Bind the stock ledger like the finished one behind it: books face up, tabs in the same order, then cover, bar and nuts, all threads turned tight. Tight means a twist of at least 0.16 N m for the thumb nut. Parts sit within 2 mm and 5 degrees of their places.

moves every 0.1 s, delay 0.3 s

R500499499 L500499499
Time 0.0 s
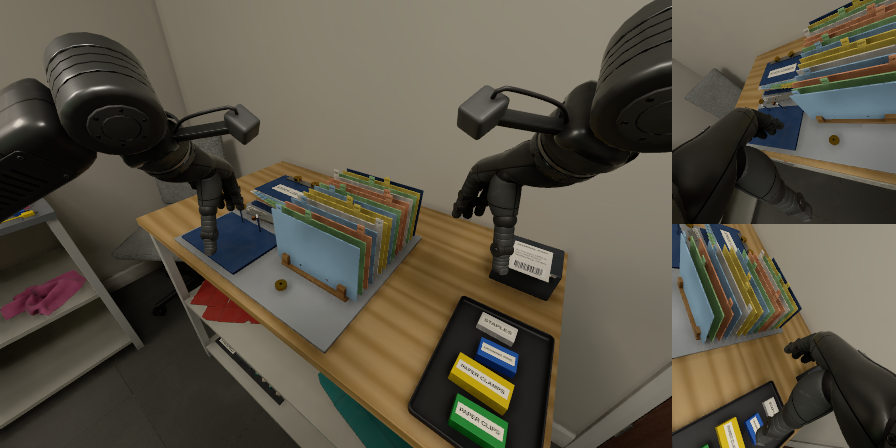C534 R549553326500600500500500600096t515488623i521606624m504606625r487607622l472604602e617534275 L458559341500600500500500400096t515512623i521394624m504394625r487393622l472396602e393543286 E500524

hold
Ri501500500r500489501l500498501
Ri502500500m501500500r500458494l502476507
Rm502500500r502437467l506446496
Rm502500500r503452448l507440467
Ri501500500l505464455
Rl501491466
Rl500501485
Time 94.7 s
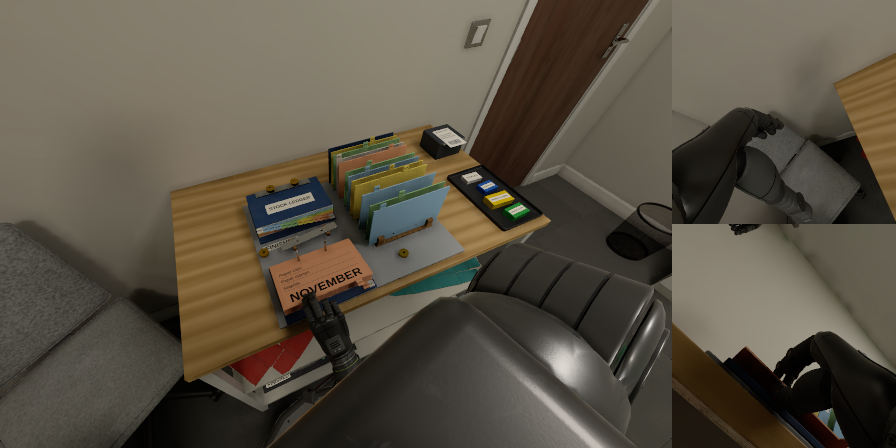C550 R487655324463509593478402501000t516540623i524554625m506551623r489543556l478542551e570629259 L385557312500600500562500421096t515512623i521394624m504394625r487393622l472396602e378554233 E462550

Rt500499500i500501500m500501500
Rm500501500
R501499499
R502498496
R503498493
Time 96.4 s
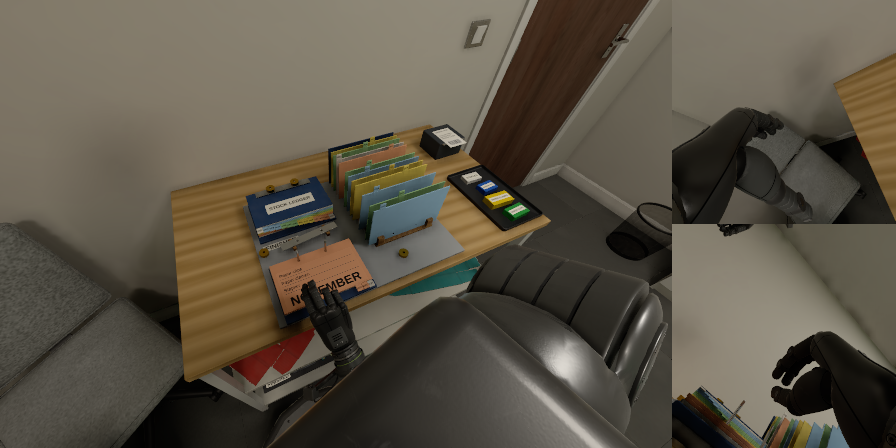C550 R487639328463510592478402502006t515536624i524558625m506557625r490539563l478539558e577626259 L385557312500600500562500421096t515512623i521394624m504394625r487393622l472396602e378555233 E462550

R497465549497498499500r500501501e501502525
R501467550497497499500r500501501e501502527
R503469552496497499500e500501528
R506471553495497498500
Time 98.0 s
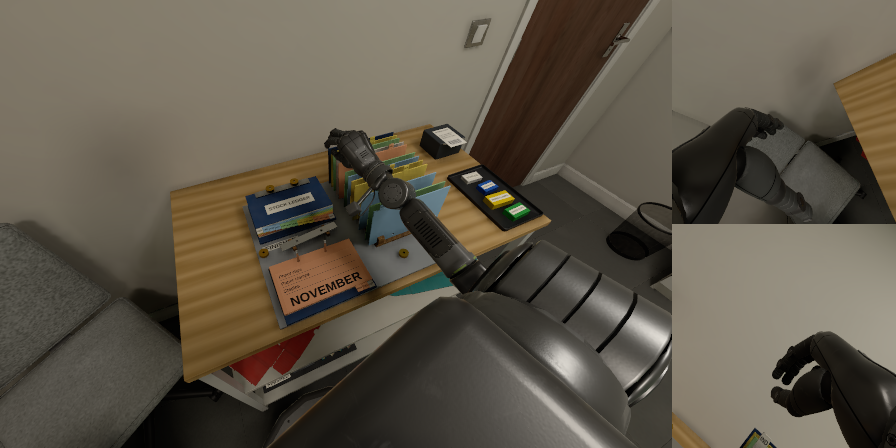C551 R501605407452545575460412527007t515535624i524558625m506558625r490540566l479539560e577621301 L385557312500600500562500421096t515512623i521394624m504394625r487393622l472396602e378554233 E462550

R530506530482504490500
R528507522482505490500
R525507516483507491500
R521507510483508492500
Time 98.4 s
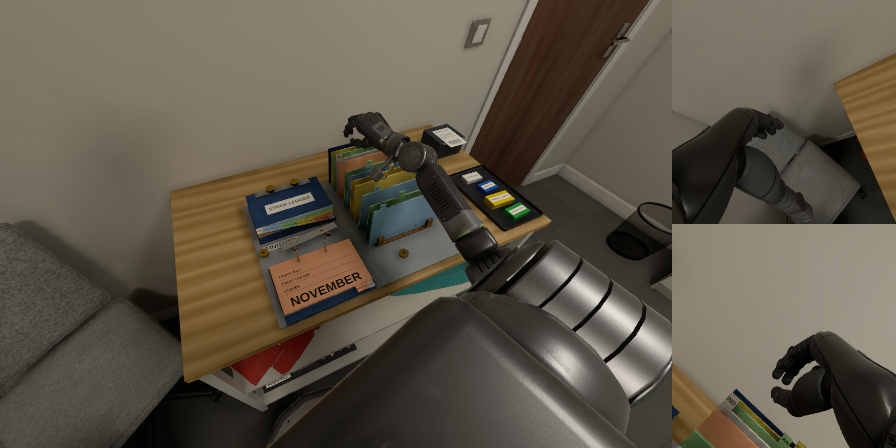C551 R516609424461569561450428549007t515535624i524558625m506558625r490540566l479539560e578612316 L385557312500600500562500421096t515512623i521394624m504394625r487393622l472396602e378554233 E462550

R519506506483509492500
R516505503484510493500
R514505500484510494500
R510505497485510495500
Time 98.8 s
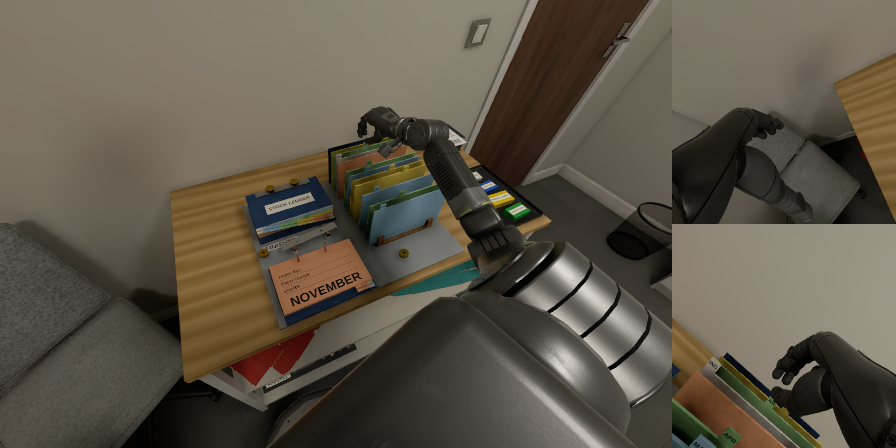C551 R524613429473584547449446567007t515535624i524558625m506558625r490540566l479539560e579607321 L385557312500600500562500421096t515512623i521394624m504394625r487393622l472396602e378554233 E462550

R509503495486510495500
R506502494489508496500
R504500495492506498500
R502499497496503499500
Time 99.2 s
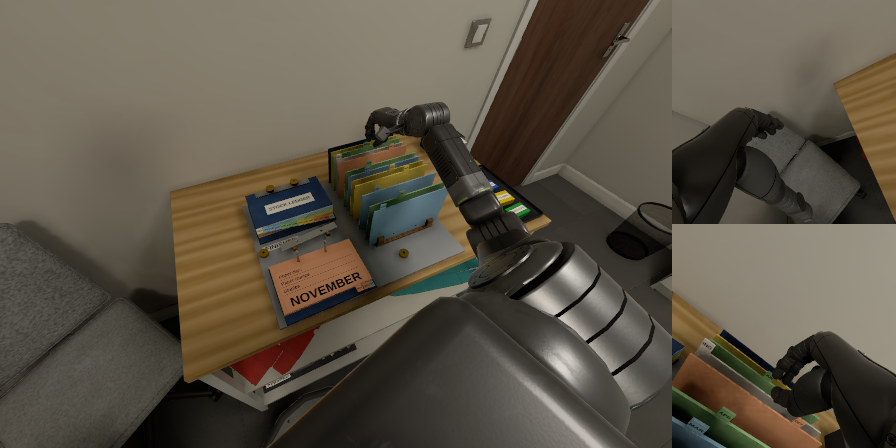C551 R531616429487595529457468584007t515535624i524558625m506558625r490540566l479539560e578602327 L385557312500600500562500421096t515512623i521394624m504394625r487393622l472396602e378554233 E462550

hold
R500499498
R499498498500500500500
hold
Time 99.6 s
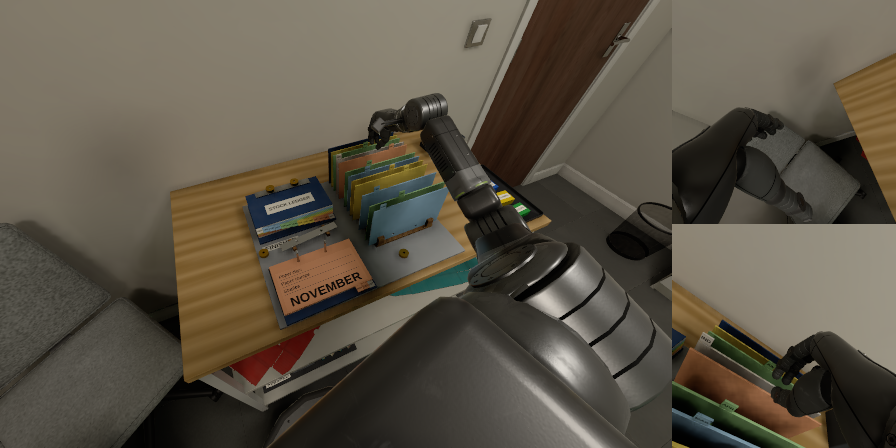C551 R532617427490597522461476589007t515535624i524558625m506558625r490540566l479539560e577601328 L385557312500600500562500421096t515512623i521394624m504394625r487393622l472396602e378554233 E462550

hold
R498508499
R498516499
R498520499
R498515499
R499511498
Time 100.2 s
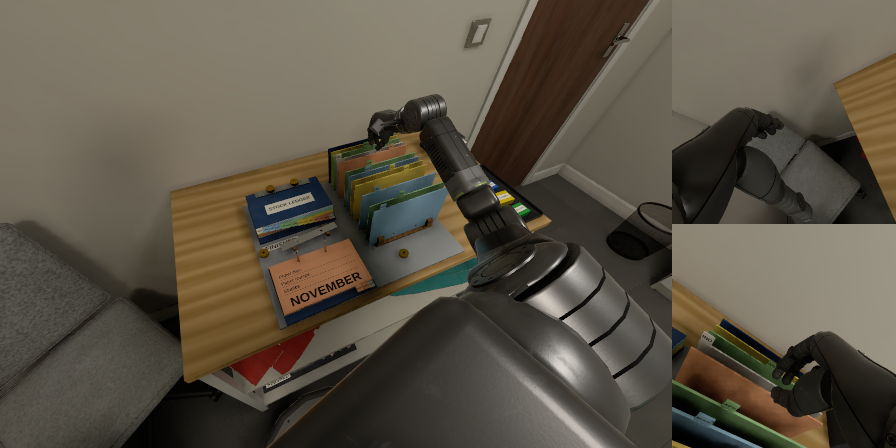C551 R532619427490597522461476589007t515535624i524558625m506558625r490540566l479539560e577601328 L385557312500600500562500421096t515512623i521394624m504394625r487393622l472396602e378554233 E462550

R499509498
R500508499
R500507499
R500504499
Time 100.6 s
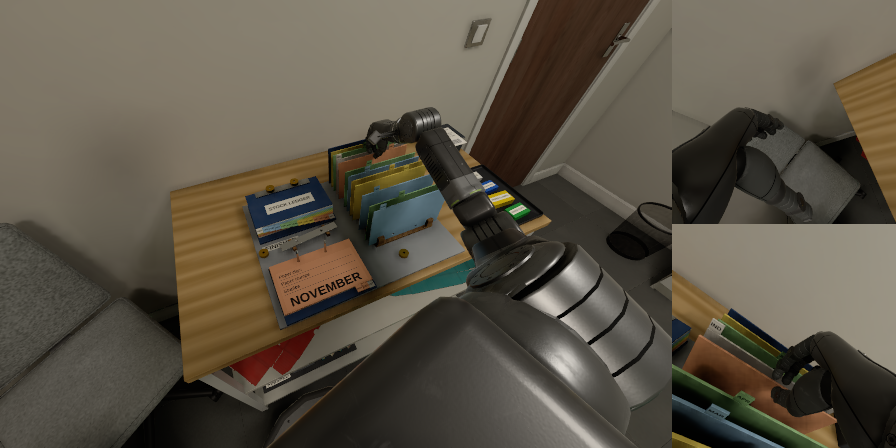C551 R531625427490597522461476589007t515535624i524558625m506558625r490540566l479539560e576604326 L385557312500600500562500421096t515512623i521394624m504394625r487393622l472396602e378554233 E462550

Rm500501501
hold
Rm500503502
hold
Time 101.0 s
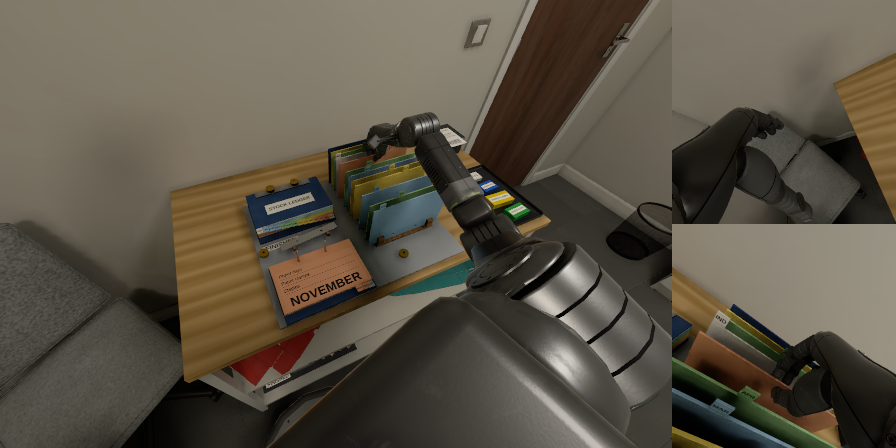C550 R531627428490597523461475589006t515535624i524558625m506557624r490540566l479539560e576605326 L385557312500600500562500421096t515512623i521394624m504394625r487393622l472396602e378554233 E462550

Rt500503500i500498500m500499501
Rt500505500i500496501m500497501
Rt500505500m500496500
Rt500505500i500494500m500495500
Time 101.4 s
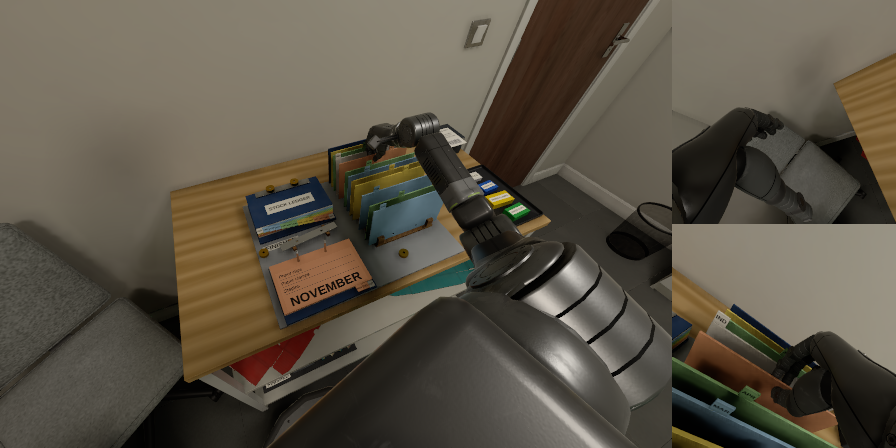C550 R531627428490597523461475589006t515536624i524557625m506556625r490540566l479539560e576605326 L385557312500600500562500421096t515512623i521394624m504394625r487393622l472396602e378554233 E462550

R500502498t500505498i499497498m500498498l500500499
Rt501513495i498495497m499495497r500500498l500500497
Rt502520491i497492496m499492495r500500497
Rr500500497l501500497
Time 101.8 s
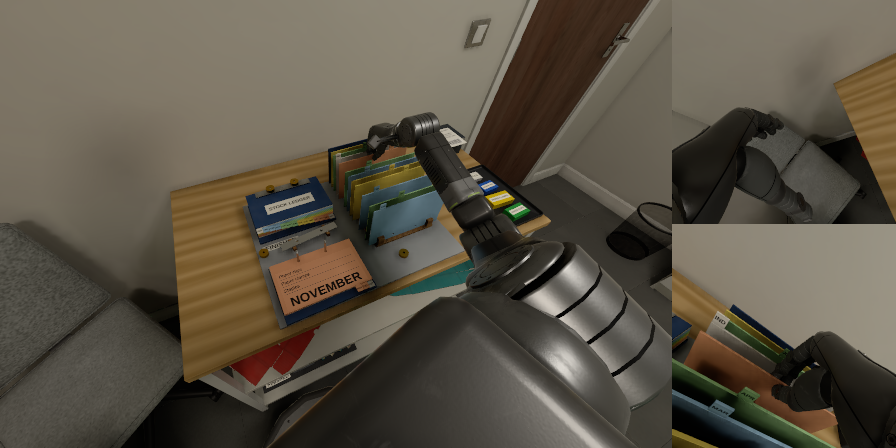C550 R531627428490597523461475589000t515538625i525554626m506554626r490540566l479539560e576605326 L385557312500600500562500421096t515512623i521394624m504394625r487393622l472396602e378554233 E462550

Ri498491496m500490495r500500497l501501497
R501501498i498490496r500500497
R501499497i498491496r500500497l500500498
R500489498r500500497l500500498
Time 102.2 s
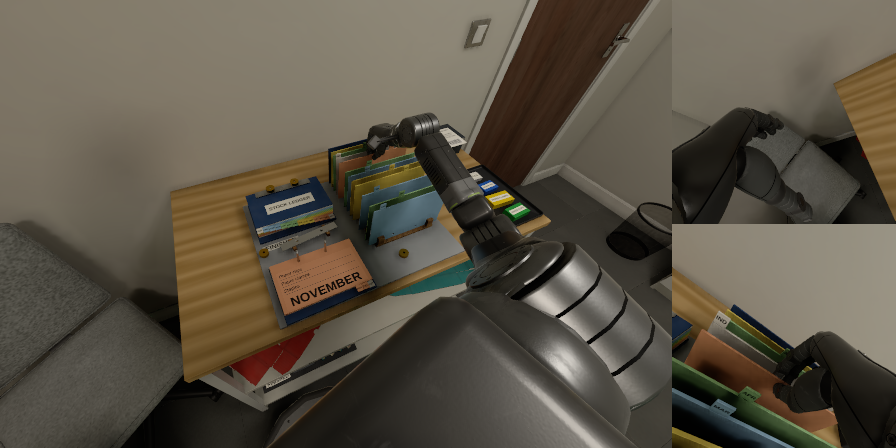C550 R531627428490597523461475589000t515541624i523554625m506554625r490540562l479539556e576605326 L385557312500600500562500421096t515512623i521394624m504394625r487393622l472396602e378554233 E462550

R500478498
R499467499r500501498l500501498
R499461498
R500452498
